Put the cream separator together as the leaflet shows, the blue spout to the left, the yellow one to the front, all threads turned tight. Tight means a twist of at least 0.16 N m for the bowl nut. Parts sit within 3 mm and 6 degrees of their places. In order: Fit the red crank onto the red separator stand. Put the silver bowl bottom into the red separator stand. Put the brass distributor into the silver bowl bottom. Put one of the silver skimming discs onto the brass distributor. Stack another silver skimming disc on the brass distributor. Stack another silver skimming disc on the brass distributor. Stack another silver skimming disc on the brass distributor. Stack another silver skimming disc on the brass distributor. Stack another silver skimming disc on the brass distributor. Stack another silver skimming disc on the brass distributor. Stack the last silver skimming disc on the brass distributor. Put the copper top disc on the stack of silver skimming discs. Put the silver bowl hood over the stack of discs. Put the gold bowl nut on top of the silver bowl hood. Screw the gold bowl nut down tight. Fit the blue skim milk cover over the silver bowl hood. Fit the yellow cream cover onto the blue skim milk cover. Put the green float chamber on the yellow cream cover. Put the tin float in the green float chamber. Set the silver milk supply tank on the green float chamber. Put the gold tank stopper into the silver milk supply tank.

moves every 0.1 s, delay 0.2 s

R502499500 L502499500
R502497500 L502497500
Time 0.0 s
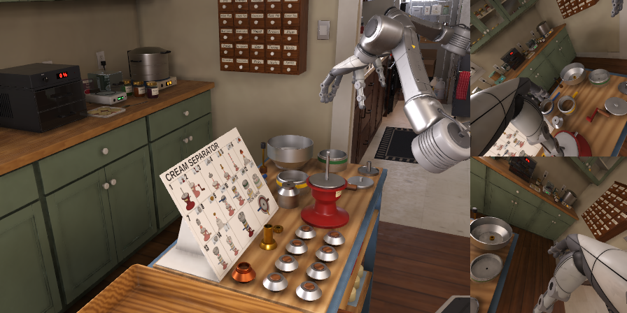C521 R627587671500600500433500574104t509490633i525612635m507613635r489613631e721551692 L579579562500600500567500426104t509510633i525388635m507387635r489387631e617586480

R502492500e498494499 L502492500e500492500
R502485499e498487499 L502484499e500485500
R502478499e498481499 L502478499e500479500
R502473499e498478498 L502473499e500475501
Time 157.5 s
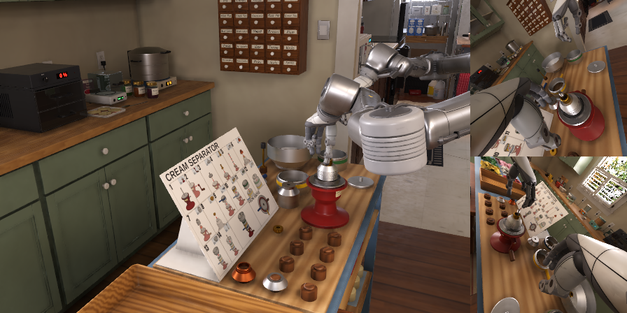C521 R594605602500600500404500473030t515528634i526574635m507574636r489543571e686571661 L555611530499600501526501403068t512491634i526407636m507407636r489456570e564563416

L475528455e514494478
L474528455
L474528455
L475529454500499500500
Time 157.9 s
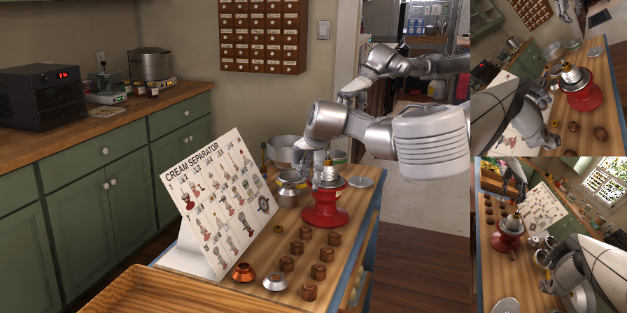C521 R594606602500600500404500473030t515528634i526574635m507574636r489543571e686571661 L545622511500600501526501403068t512491634i526407636m507407636r489456571e573559401

L475528454
L475528455
L474528455
L474529454
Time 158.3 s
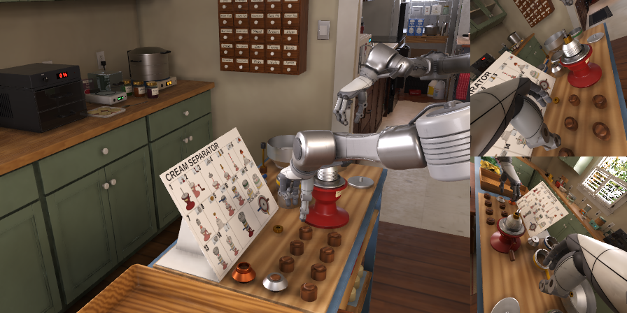C521 R594606602500600500404500473030t515528634i526574635m507574636r489543571e686571661 L535634492500600501527501404068t512491634i526407636m507407636r489456571e580556393

L474528454
L475527455
L477525458
L481521466
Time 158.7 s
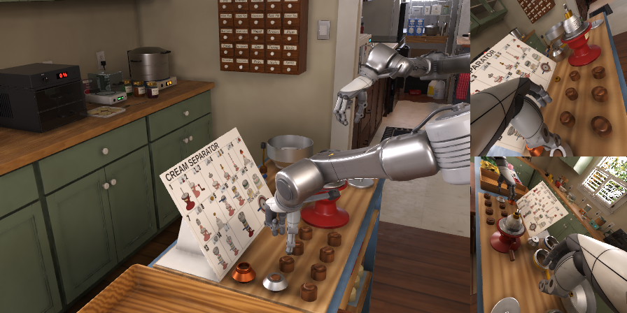C521 R594606602500600500404500473030t515528634i526574635m507574636r489543571e686571661 L524645474500600501527501404068t512491634i526407636m507407636r489456571e583556390

L486515475
L492509485
hold
hold
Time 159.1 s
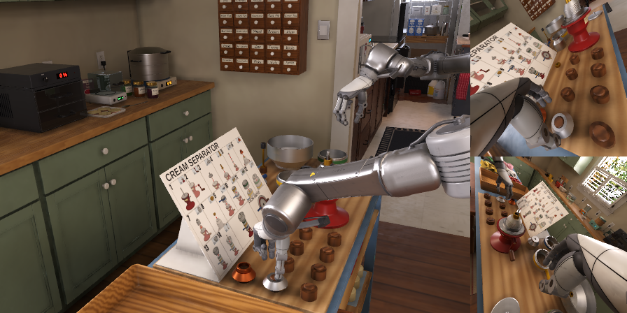C521 R594606602500600500404500473030t515528634i526574635m507574636r489543571e686571661 L518653461500600501527501404068t512491634i526407636m507407636r489456571e583560390

hold
hold
hold
L499501497
hold
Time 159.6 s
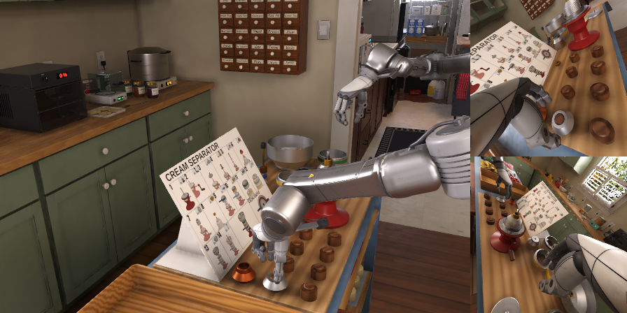C521 R594606602500600500404500473030t515528634i526574635m507574636r489543571e686571661 L518653461500600501527501404068t512491634i526407636m507407636r489456571e583561390

hold
hold
L503512499501500500500e496501504
L506521500
L505523500
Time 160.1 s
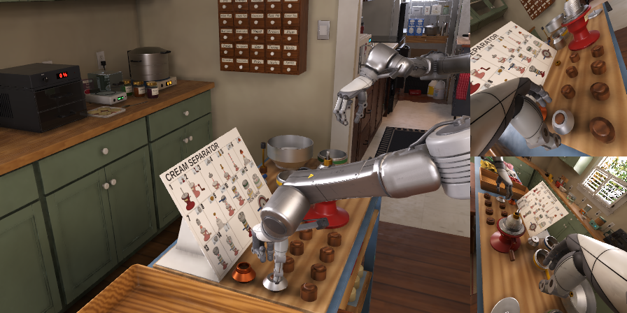C521 R594606602500600500404500473030t515528634i526574635m507574636r489543571e686571661 L517653461500600501527501404068t512491634i526407636m507407636r489456571e583561390

L502519499
L500515498
L499511497
L500507498
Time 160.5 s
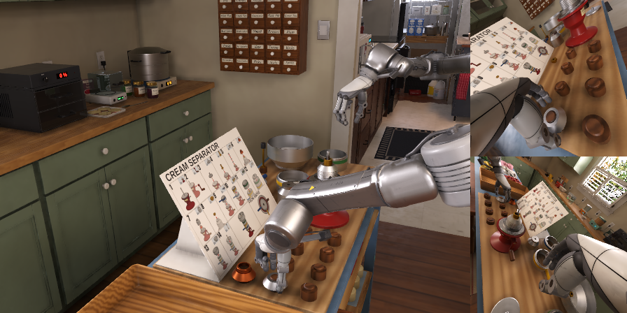C521 R594606602500600500404500473030t515528634i526574635m507574636r489543571e686571661 L519661461500600502527502404068t512491634i526407636m507407636r489456571e583565391

hold
hold
hold
L499501497t500497500i500503500m500504500
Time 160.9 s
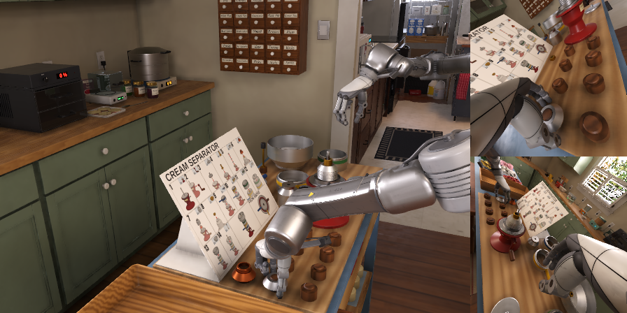C521 R594606602500600500404500473030t515528634i526574635m507574636r489543571e686571661 L519664461500600502527502404068t512491634i526407636m507407636r489456571e583567392

L499500497500501500500t501494500i500506500m500507500
Lt502491500i500509500m500505500
Lt501496500i500504500m500506500
Lt501497500i500505500m500505500
Lt500494499i499503499m500504499
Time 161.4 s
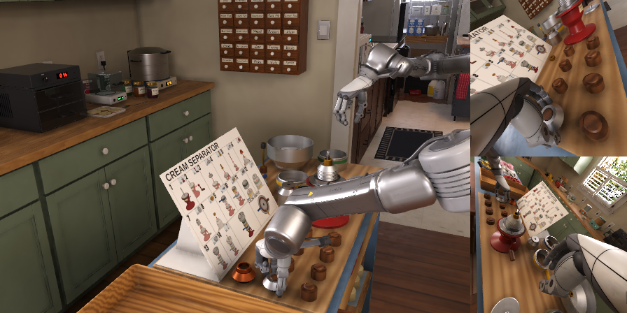C521 R594606602500600500404500473030t515528634i526574635m507574636r489543571e686571661 L519663461500600501526501403057t513486634i526413636m507412636r489456571e583567391

Lt501485498i499507499m500506498r500500497
Lt501478496i499509498m499509497
Lt501479497i499510499r500500497
Lt501477497i499512499m500511498r500500497
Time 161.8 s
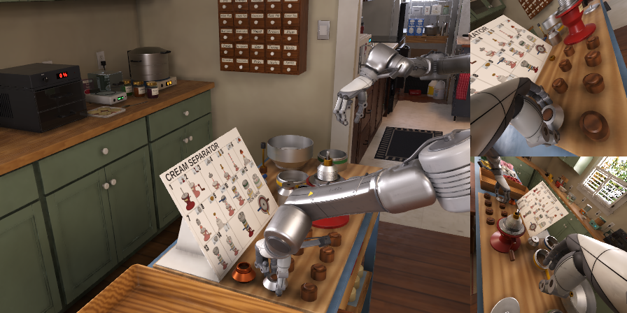C521 R594606602500600500404500473030t515528634i526574635m507574636r489543571e686571661 L519663461500600501526501403053t513484634i526415635m507415635r489456570e583567391

Lt501478497r500500497
Lt501478496r500500497
L499500498t501478496r500499497
L499493498t501478496r500499497
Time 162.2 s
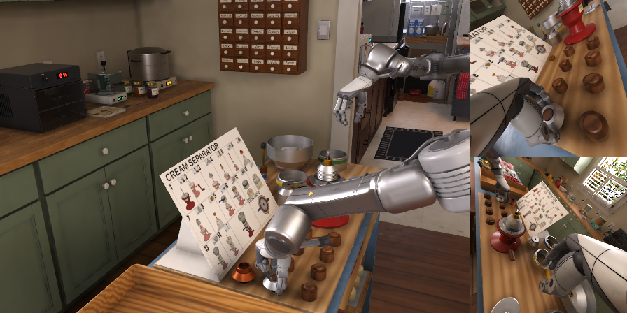C521 R594606602500600500404500473030t515528634i526574635m507574636r489543571e686571661 L519663461500600501526501403052t513484634i526415636m507415635r489456566e583567391

L500484499500499500500t501479496r500499497
L502476502t501480497m499510498r500499497
L505471508t501480497i499511499
L510471521500500499500t501480497r500499499
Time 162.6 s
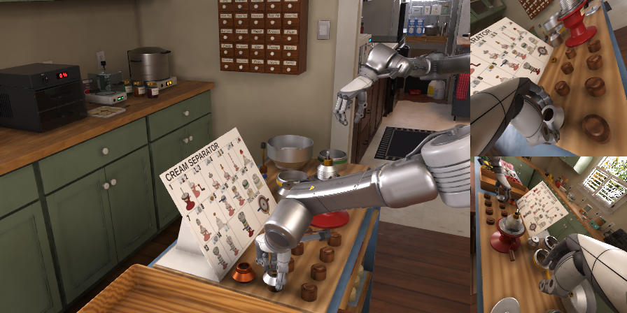C521 R594606602500600500404500473030t515528634i526574635m507574636r489543571e686571661 L519659461500600501527501404052t513484634i526415636m507416635r489455562e583564391

L516473533499500498500t501481497m500509498
L520474539498500497500t501481497
L520474540t501481497i499510499
L520474541499501498500t500482497e487496514
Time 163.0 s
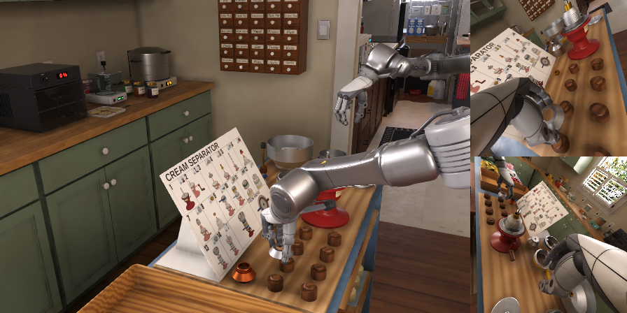C521 R594606602500600500404500473030t515528634i526574635m507574636r489543571e686571661 L524646472501600500527499404052t513484634i526415636m507416635r489454561e583557390

L521474541499501498500t500482497e484498518
L521474541499500498500t500482497
L521475541499500497500t500482497m500508498
L520474541499500497500t500481497
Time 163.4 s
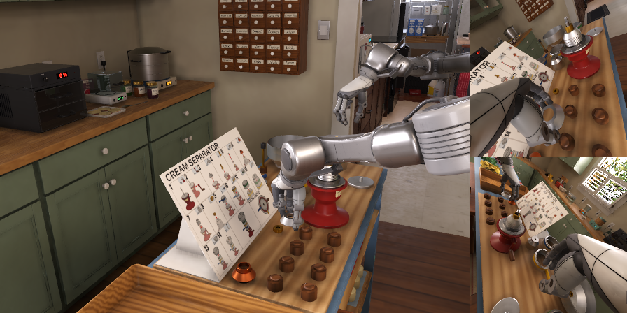C521 R594606602500600500404500473030t515528634i526574635m507574636r489543571e686571661 L532635490504600497526496404052t513484634i526415636m507416635r489454561e579554394

L521474542499500497500t500481497
L521474541499500498500t500481497
L520474541499500498500t500481497m500509498
L521474541499500498500t500481497
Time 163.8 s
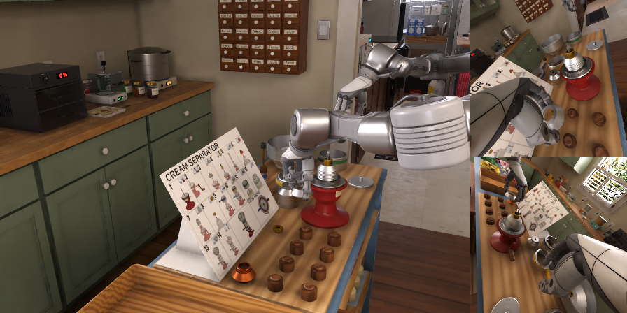C521 R594606602500600500404500473030t515528634i526574635m507574636r489543571e686571661 L541624508508600495526493404052t513484634i526415636m507416635r489454561e572555401

L521474541498500498500t500481497e475499546
L522476542498501498500t500481497e476499548
L522480544499500498500t500481497e477498553
L522484544499500498500t500481497m499508498e479500557
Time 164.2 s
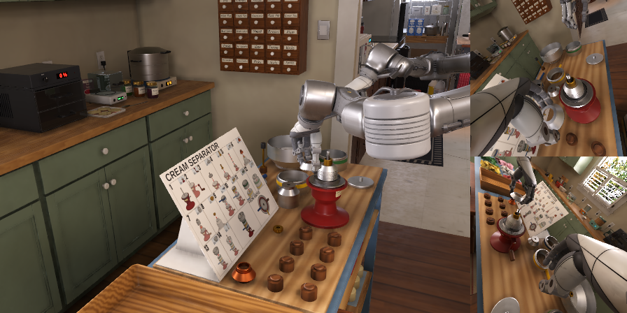C521 R594606602500600500404500473030t515528634i526574635m507574636r489543571e686571661 L549613526510599492526490404052t513484634i526415636m507416635r489454561e564556414

L521489541499500498500t500481497
L517494533499500498500t500481497
L512498524t500481497
L507500512t500481497
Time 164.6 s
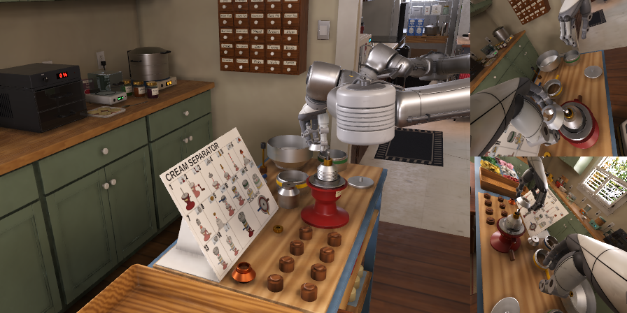C521 R594606602500600500404500473030t515528634i526574635m507574636r489543571e685571661 L557607545514599490526487404052t513484634i526415636m507416635r489454561e556555432

Lt500481497
Lt500481497
Lt500481497
Lt500481496
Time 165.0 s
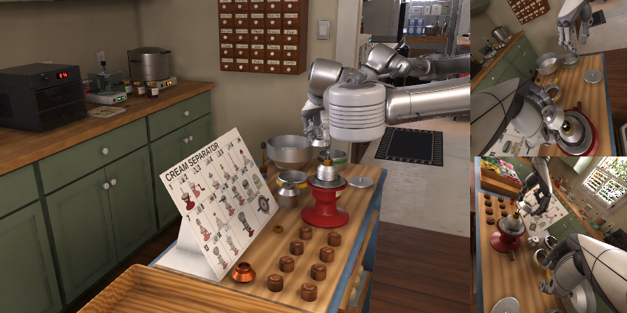C521 R594606602500600500404500473030t515528634i526574635m507574636r489543571e685571661 L560606550514598490526486404052t513484634i526415636m507416635r489454561e554556439

Lt500481496
L501501499t500481497
Lt500479497i498511498m500509498
Lt500478496i498512498m500510498
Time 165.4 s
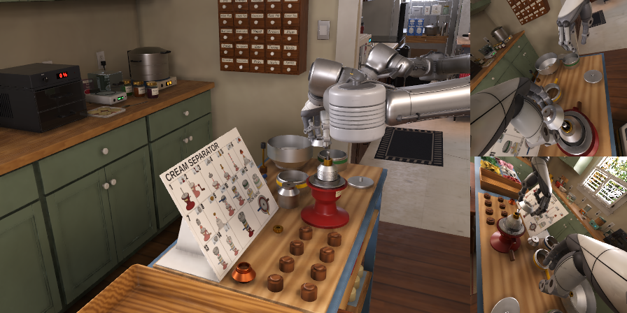C521 R594606602500600500404500473030t515528634i526574635m507574636r489543571e686571661 L560606550514598490526486404052t513484634i526415636m507416635r489454561e554556439

Lt500477496
Lt500477496
Lt500477496
L504504495499500499500t500477496
L511511489496500496500t500477496
L513519487496500495500t500477496
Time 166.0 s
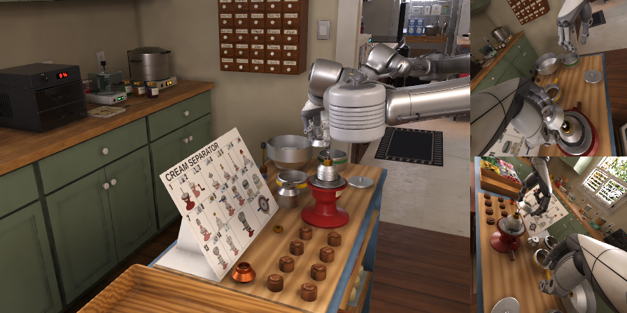C521 R594606602500600500404500473030t515528634i526574635m507574636r489543571e686571661 L560607550514598490526486404052t513484634i526415636m507416635r489454561e554556439

L509526491497500497500t500477496
L504527496498500498500t500477496
L501521498t500477496i499511498
L500513498t499478496
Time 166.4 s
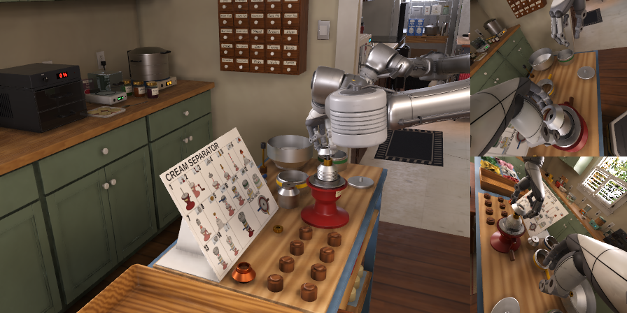C521 R594605602500600500404500473030t515528634i526574635m507574636r489543571e685571661 L564613547519597485525481405052t513484634i526415636m507416635r489454561e555559438

L500508498t499478496
L501505498t499477496
L502502497t499477496
L503501496t499477496
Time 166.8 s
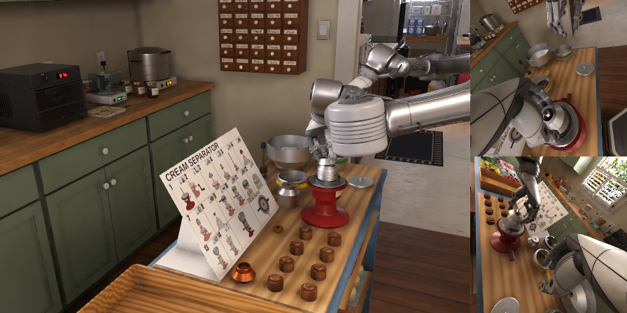C521 R594606602500600500404500473030t515528634i526574635m507574636r489543571e685571661 L564620546520597484525479405052t513484634i526415635m507416635r489454561e555563438

L503501496t499477496
L502502497501500501500t499477496
L501502497503500503500t499477496
L501503497505500506500t499478496
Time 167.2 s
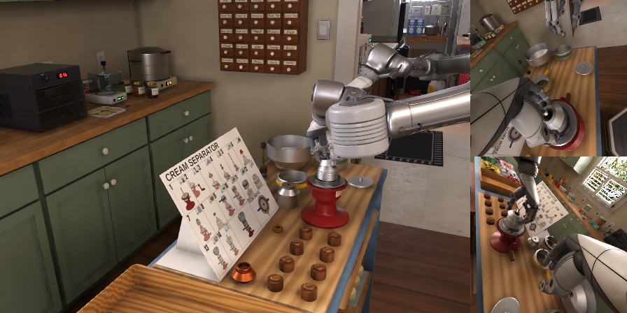C521 R594606602500600500404500473030t515528634i526574635m507574636r489543571e686571661 L565620546520597484525480405052t513484634i526415635m507416635r489454561e555564438

L501504497507500508500t499478496
L501503498506500507500t499478496
Lt499477496
Lt499478496
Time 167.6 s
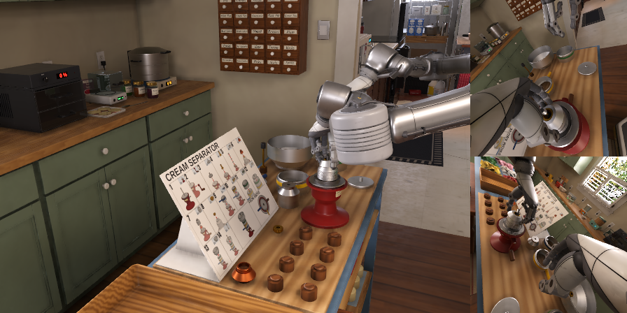C521 R594606602500600500404500473030t515528634i526574635m507574636r489543571e686571661 L565621546512599490526487404052t513484634i526415635m507416636r489454561e557567434

Lt499478496
Lt499478496
L500504499503500502500t499489499i500506500m500505499
L500508499506501507500t500499500i500500501m500501500
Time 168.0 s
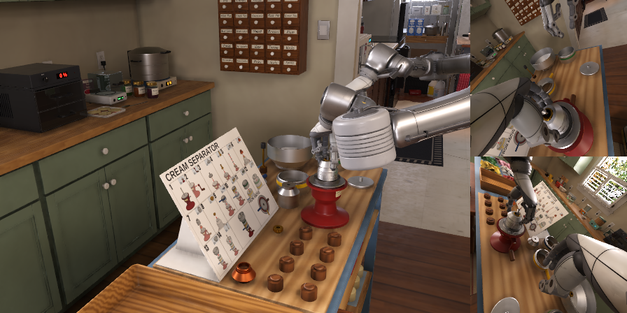C521 R594606602500600500404500473030t515528634i526574635m507574636r489543571e686571661 L565622546509599493527490404052t513484634i526415635m507416636r489454561e557568433

L500509499507501507500t500501500i500499500m500499500
L500505499504500504500
L500502499t500500499i500499499m500499500
Lt500501500i500499500m500499500
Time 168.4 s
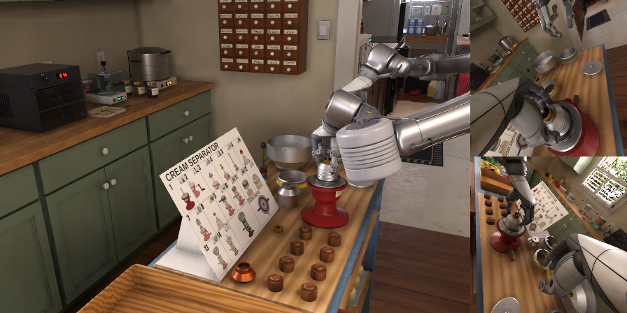C521 R594606602500600500404500473030t515528634i526574635m507574636r489543571e685571661 L565624546502600499526499403055t513486634i526414636m507415636r489454561e559572431

L500493498t499504500i500495500m500495500
L500478498t499506500i500494500m500493500r500502505
L493471491t499504500r500503507
L481475478501501500500r500502508e499472487
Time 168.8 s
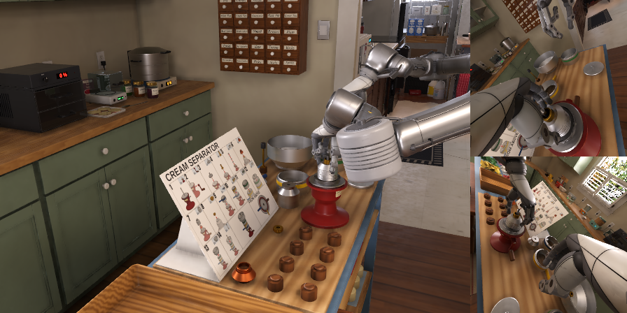C521 R594606602500600500404500473030t515528634i526574635m507574636r489543571e686571661 L564622546501600500526499404061t512488634i526411635m507411636r489454561e559573431

L471488466501502500500r500501506e504472477
L465502459500503500500t500499500r500500504e508480473
L464514458500503500500
L463520459500503500500
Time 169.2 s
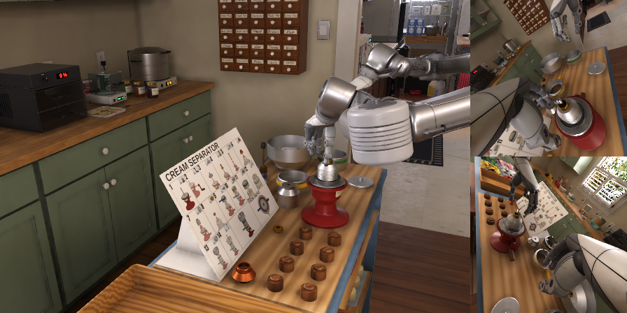C521 R594606602500600500404500473030t515528634i526574635m507574636r489543571e685571661 L556614537501600500524500403068t512492634i526407635m507407636r489457570e560561422

L465523460
L465523460500502500500
L466524460500503500500
L465524461500503501500
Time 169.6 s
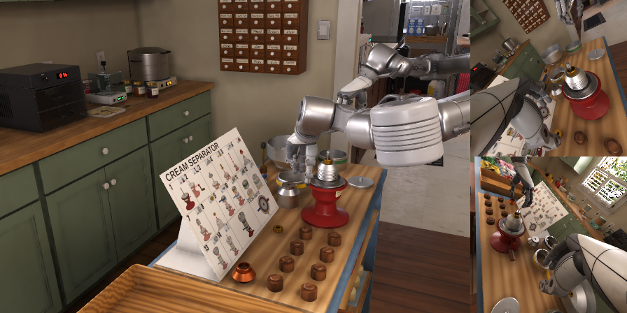C521 R594606602500600500404500473030t515528634i526574635m507574636r489543571e686571661 L542622520501600500521500402067t512491634i526407635m507407636r489457571e567557409

L465525461500502501500
L466525461500502500500
L465524460499503500500
L465524460499503501500
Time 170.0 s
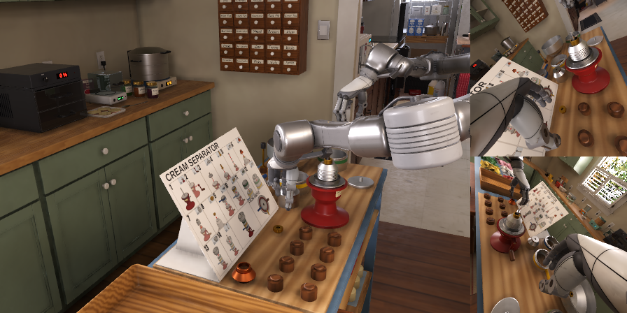C521 R594606602500600500404500473030t515528634i526574635m507574636r489543571e686571661 L527632504501600501517501401067t512491634i526407635m507407636r489457571e571556404

L465524460499503501500
L465524460500503500500e496512508
L466524461500503500500
L467523462
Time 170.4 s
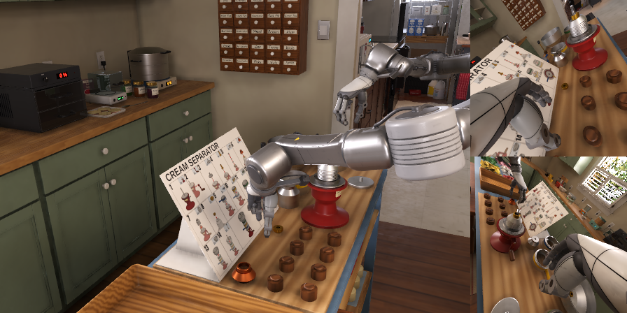C521 R594606602500600500404500473030t515528634i526574635m507574636r489543571e686571661 L513641487501600500513500401067t512491634i526407635m507407636r489457571e572560403

L472520468499502501500
L478516475
L486510483499501501500
L494505491
